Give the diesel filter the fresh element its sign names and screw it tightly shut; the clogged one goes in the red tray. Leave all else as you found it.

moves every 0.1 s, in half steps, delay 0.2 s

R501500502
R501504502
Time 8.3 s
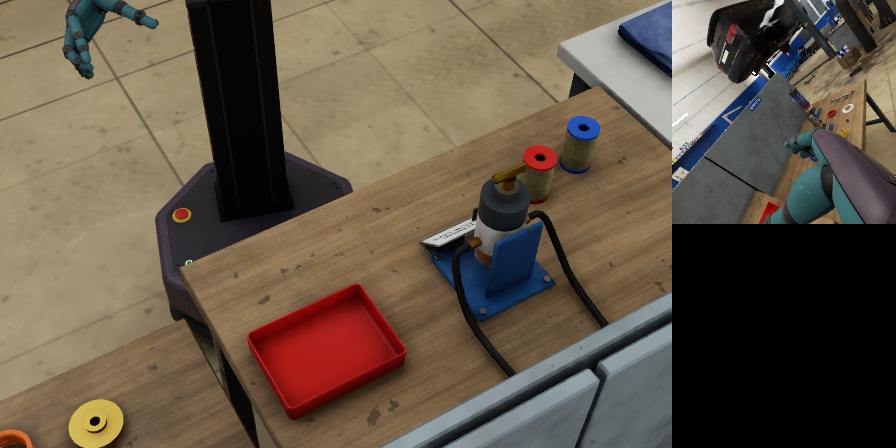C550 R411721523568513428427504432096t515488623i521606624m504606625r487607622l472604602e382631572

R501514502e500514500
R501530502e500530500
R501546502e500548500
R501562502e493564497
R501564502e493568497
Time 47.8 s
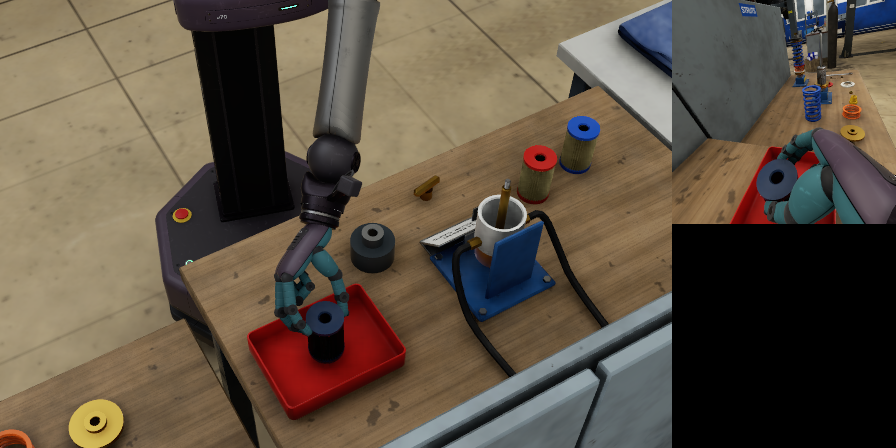C550 R487783441537568437414499449047t515514624i523577626m507576625r490543556l478542550e503686549

R497522502490500500500
hold
R498506501t501521496i500490498m499490497
Rt501507499i500497499m500496499
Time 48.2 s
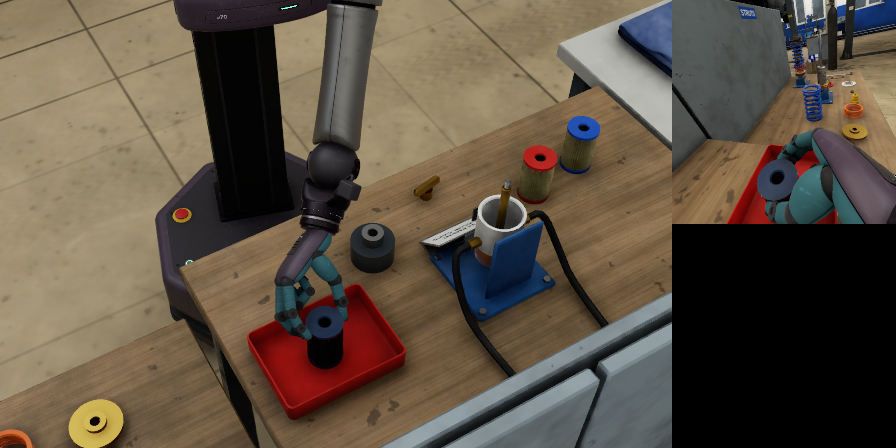C550 R487786441537566434414497449047t514515624i523577626m507576625r490543556l478542550e502688547

Rt500499500i500501500m500501500
Rt500497500i499503500m500503500
Rt499495500i499505500m500505500
Rt500485500i500517500m500517500r500500503l500498504
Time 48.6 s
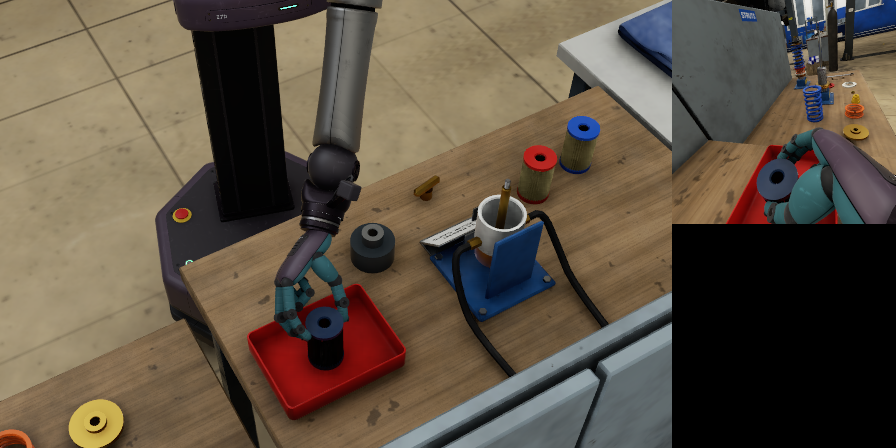C550 R487787441537565433414497449050t515513624i524578625m507578625r490543556l478542550e502689547

Rt500487500i501514500m500515500r500499503l500499503
Rt501492500i501509500m500510500r500498507l501498506
Rr500499503l501499503
Rl500500502
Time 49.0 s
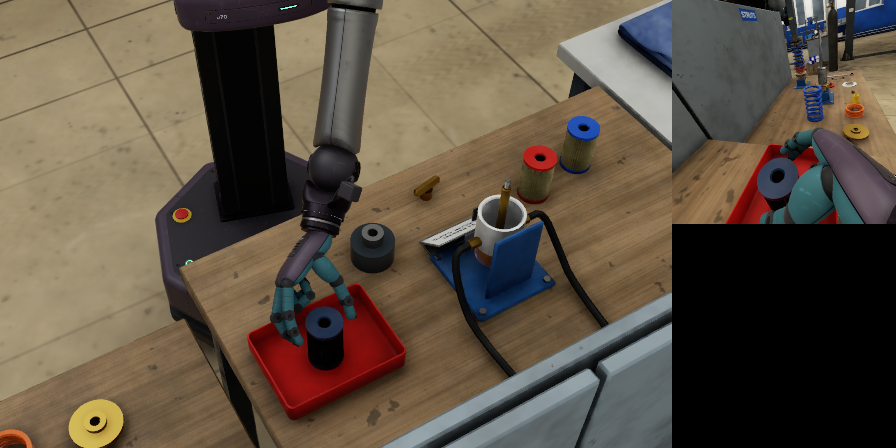C550 R487787441537565433414497449079t514500625i524593626m507593626r490542558l478540553e502689547

Rt500501500r500500502l500500502
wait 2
R493490510r500500502l500500502
R486478525r500500502
R475458545l501500501
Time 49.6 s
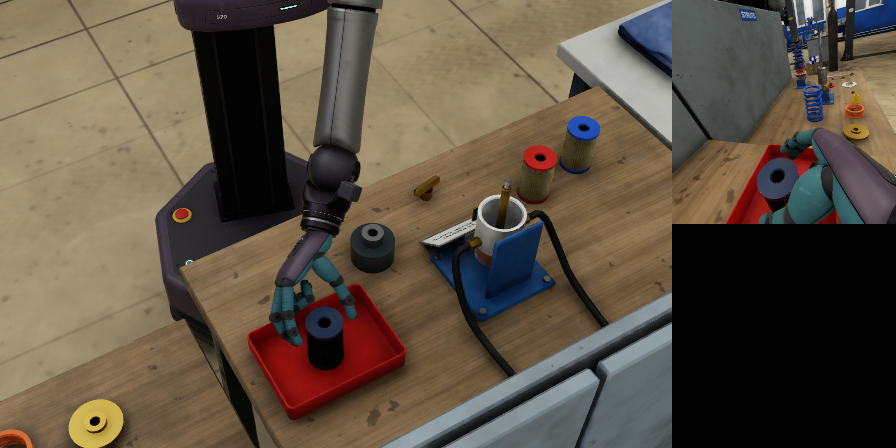C550 R487787441537565433414497449079t515500624i524594626m507594625r490541563l478539558e502689547

R473446566499498498500r500499501
R497448583499492498500r500499501
R533460595499484498500
R569478598502478499500e508448553
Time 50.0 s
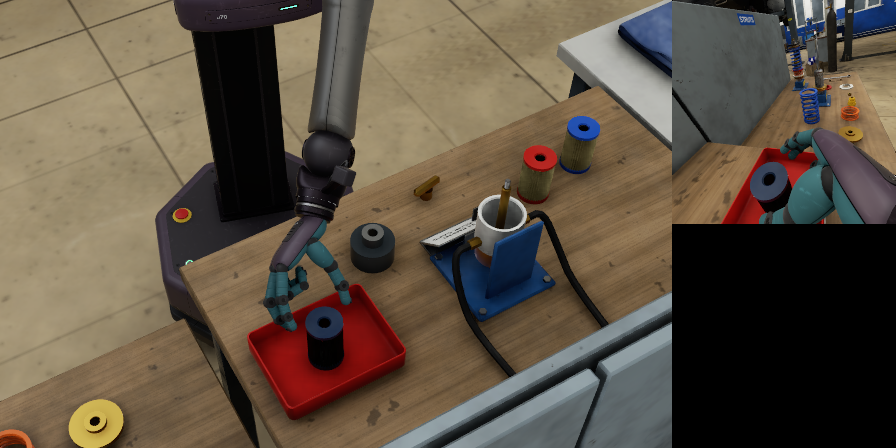C550 R485782447537565433414497449079t515500624i524594626m507594625r490541565l479539559e500682549

R588488597502474499500
R598492597502474499500
R600494596499472498500
R603494596499472498500
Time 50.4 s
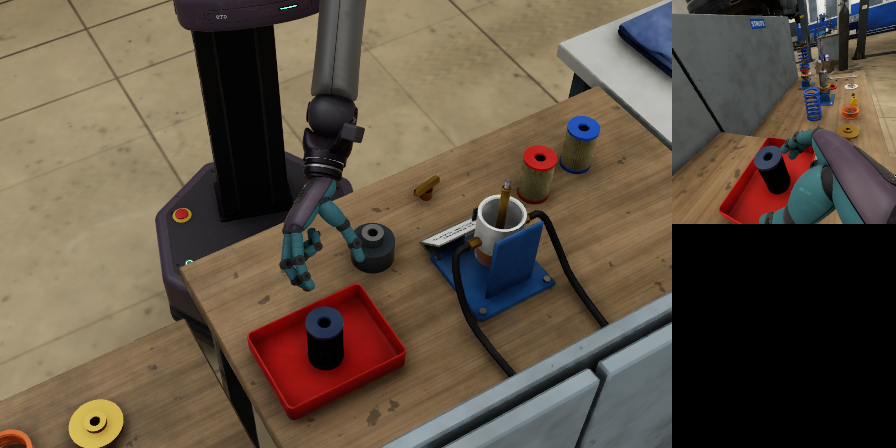C550 R493777462544565437419497441079t515500624i524594626m507594625r490540566l479539559e500672556

R602494595499472498500
R602492595500472497500e521480557
R602492595502472499500
R602492595502472499500
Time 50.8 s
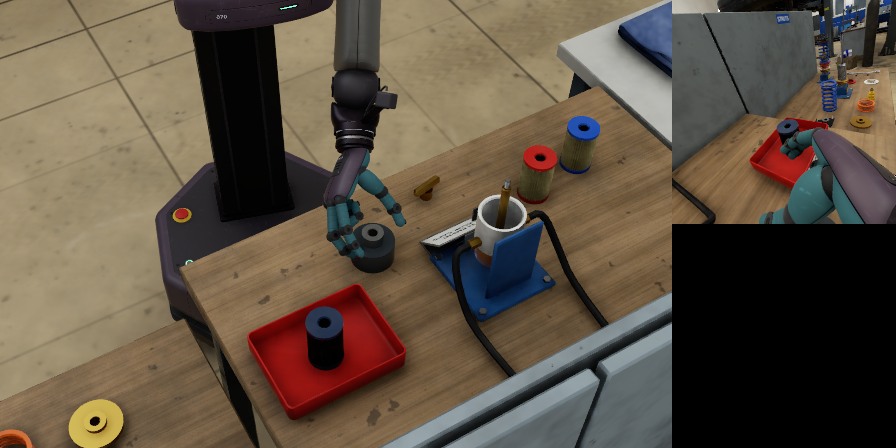C550 R510776477553564444429497430079t515500624i524594626m507594625r490540566l479539559e503667565

R603494596502472499500
R603494596500472497500
R604496595499472498500
R603498594499472498500e518498553
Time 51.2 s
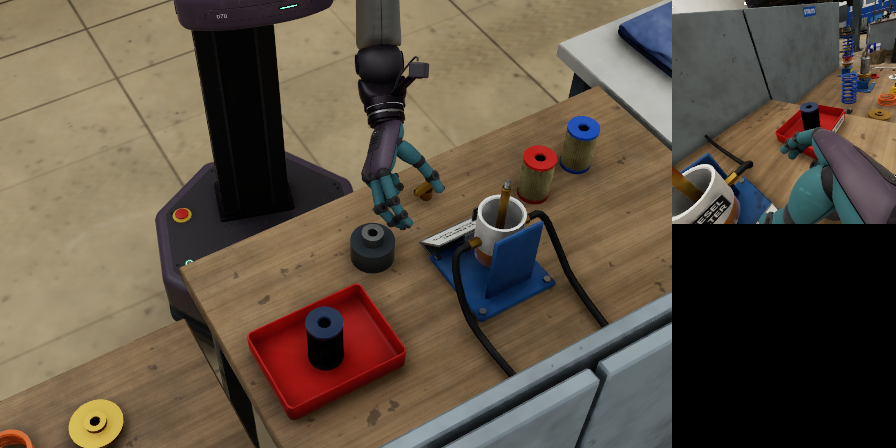C550 R527775492561564454441498420079t515500624i524594626m507594625r490540566l479539559e506664574

R603500594500472497500e518502553
R602502595500472497500e519504551
R603502596500472497500
R603504596500472500500
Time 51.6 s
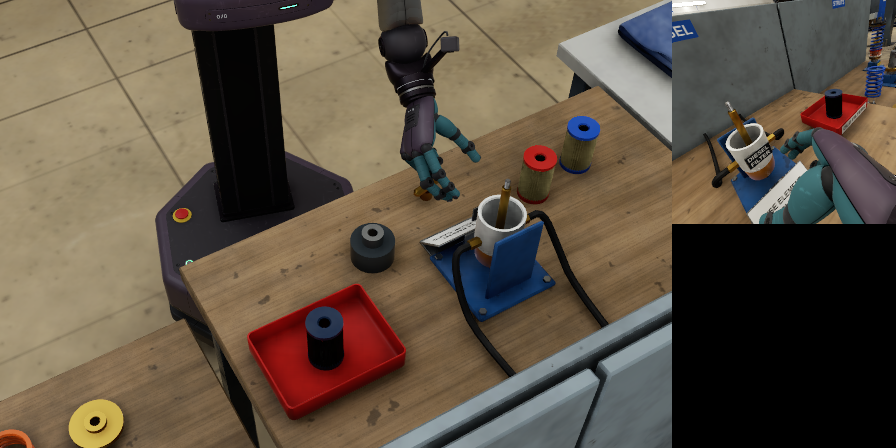C550 R544775507568564463454499411079t515500624i524594626m507594625r490540566l479539559e508664582

R603506594500472500500
R603508594502472499500
R602510592500474497500
R600510593500474497500e522522538
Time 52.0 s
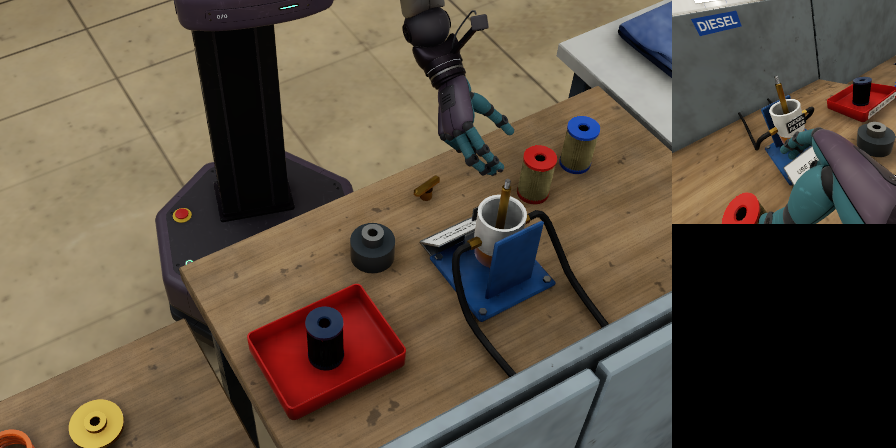C550 R564776524573563476470499405079t515500624i524594626m507594625r490540566l479539559e512665591

R593508586499474498500e522522538
R575506572500480500500
R553504551500484500500
R529502531
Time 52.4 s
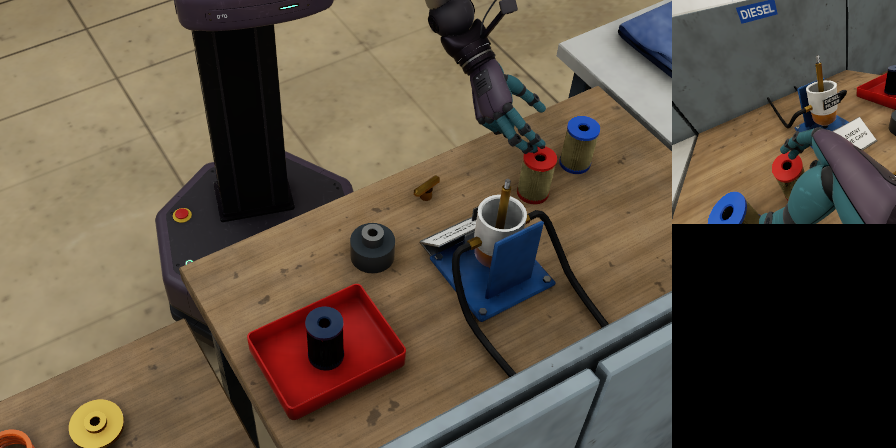C550 R578778537576563485482500402079t515500624i524594626m507594625r490540566l479539559e514668595

R512500514
hold
hold
hold
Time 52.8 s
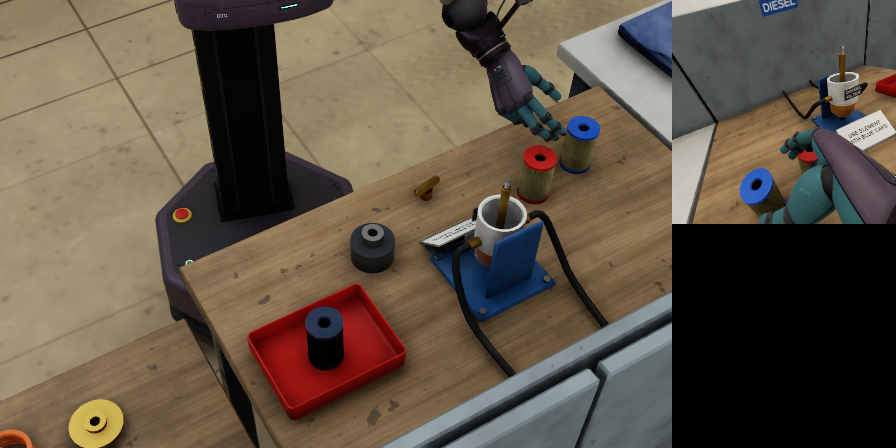C550 R586779544577563491488500401079t515500624i524594626m507594625r490540566l479539559e516669598

R504504499i500501500
R513510498t500506501i500498500m500497500r500500499
R528522498t500502500m500498500r500501500
R538530495t500507500i500497500m500497499r500500499l500500499
R544536496t500500499i500498500m500498500r500500501l500500501
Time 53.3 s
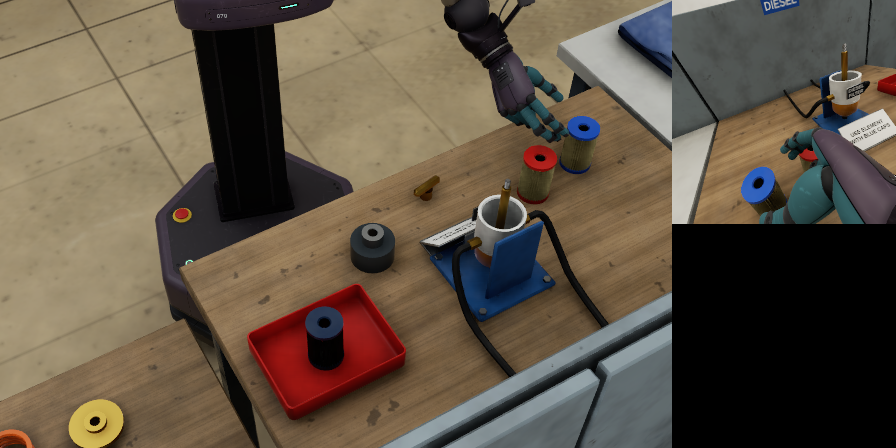C550 R587780544577563491489500401075t515503625i524593626m507592626r490540566l479539559e516670597

R545538495t500505500i500497500m500496500r500500499l500499500
R539532497t500499500i500498500m500499501r500500501l500500501
R530524498t500499500
R517512500m500501500
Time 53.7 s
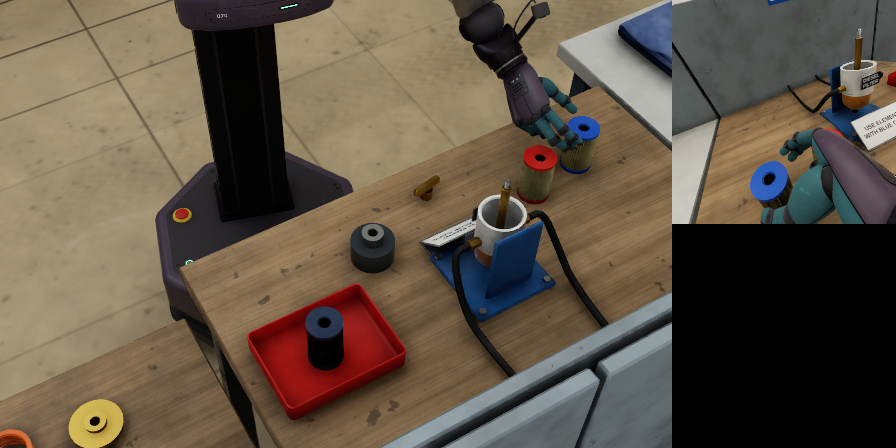C550 R594785543577563491489500401068t515506624i524590626m507589625r490540566l479539559e520677597

R507506500
hold
Rt500506500i500495500m500494500
Rt500512500i500489500m500488500
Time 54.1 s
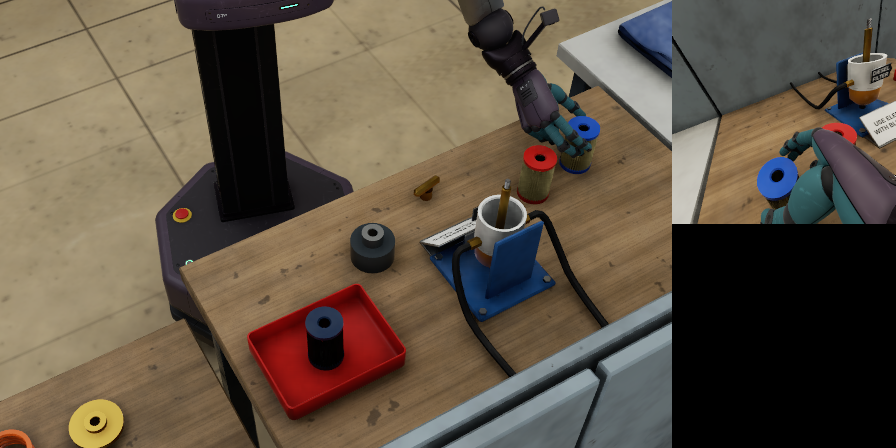C550 R598788543577563491489500401070t515505624i524589626m507589626r490540566l479539560e522681597

Rt500512500i500489500m500488500
Rt500505500i500494500m500497500
Rt500505499m500498499r500500499l500500499
Rt501515498i499494499m499494498r500500497l500500497
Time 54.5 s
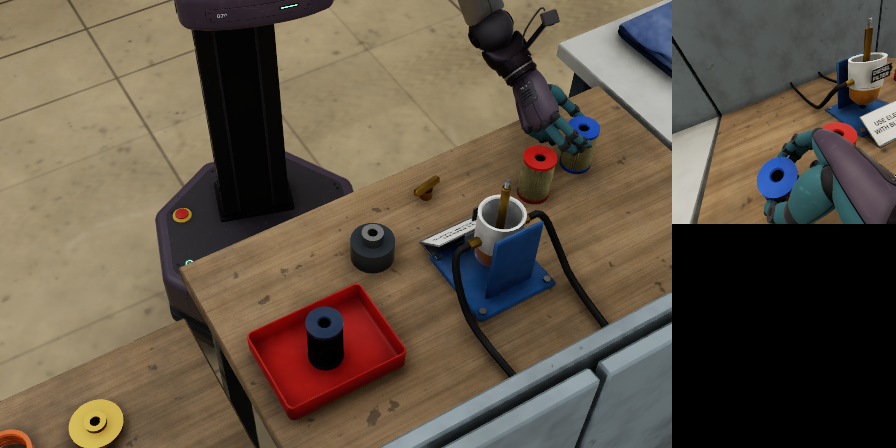C550 R598788543577563491489500401051t515514625i524580626m507579626r490540566l479539560e522681597

Rt502524495i499489498m499488497l501500497
Rt502524495i499488498r500500497
Rt502526495i499486498m500486497r500500497l501501498
Rr500500497l501500498
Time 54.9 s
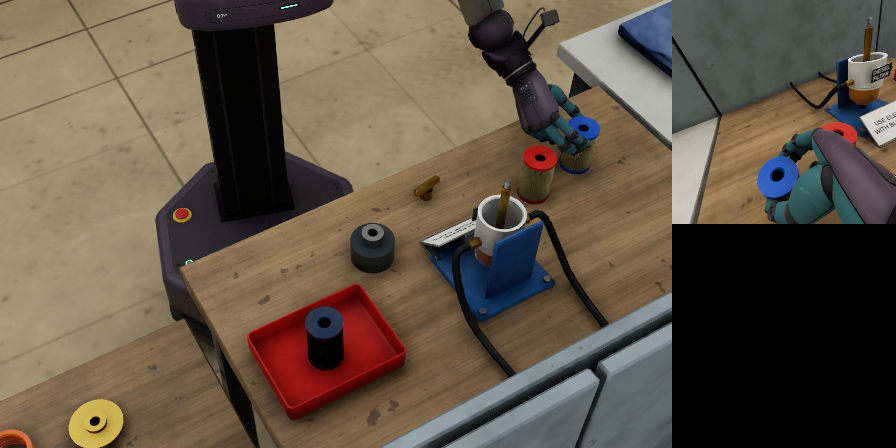C550 R598788543577563491489500401047t515516624i523579625m506578625r490540563l479539557e522681597

Rr500500497l500500498
Rt502526494r500500497l500500498
hold
Rr500501497l500501498
hold
R498490501
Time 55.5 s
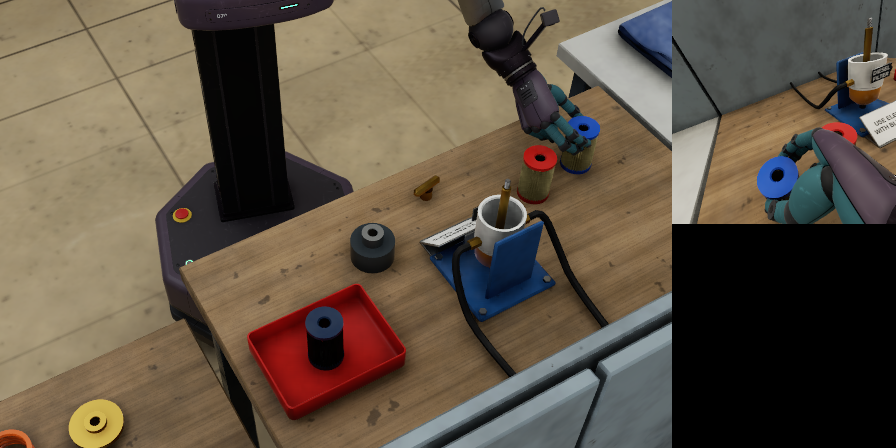C550 R598788543577563491489500401047t515516624i523578625m507578625r490540559l479540553e522681597

R498474501t501526494r499501499l500501498
R496448498
R490416493500504500500e470440516
R483390480500508500500r500502499e457424518
R472374468501512502500e448414520
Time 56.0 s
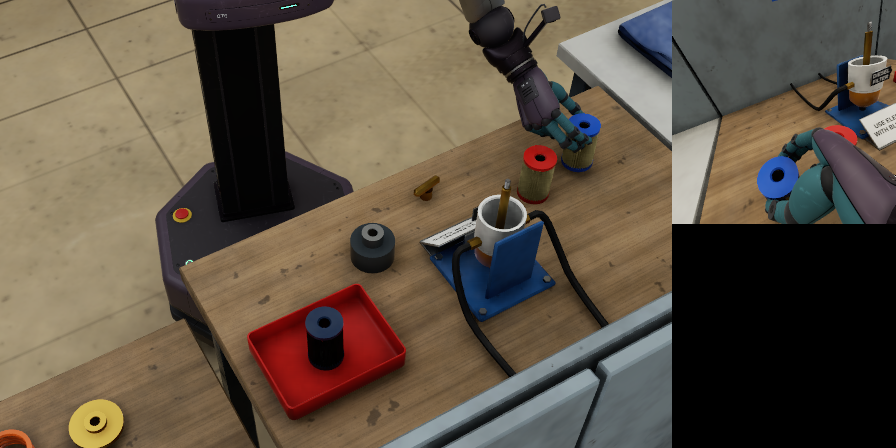C550 R598785542577563491489500401047t514516624i523578625m507578625r490541557l478541551e521679597

R463374451501516502500e443416513
R450380437501518502500e442422504
R443388423501520502500e443432496
R437396415500520503500
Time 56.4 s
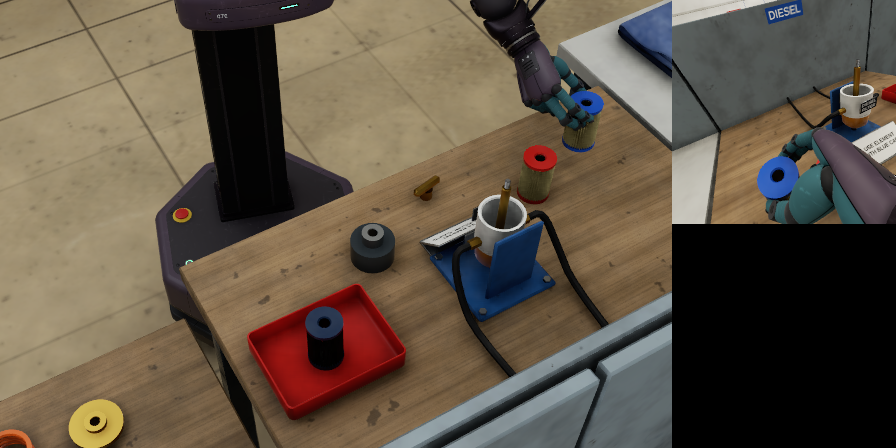C550 R594767538576563487483500401047t514516624i523578625m507578625r490543556l478542551e514666600

R435402411501520504500
R432408408501518504500
R431410407501518502500
R430412405501518502500
